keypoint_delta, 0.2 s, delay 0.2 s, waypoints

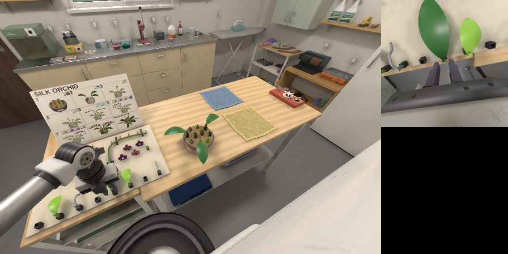R -301 542 200, 1 100 -2, 90 0 44, 24. Base. Camera 607, 0 72 70, 100 0 0

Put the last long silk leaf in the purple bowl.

R500521498500500503500499503 B500499500
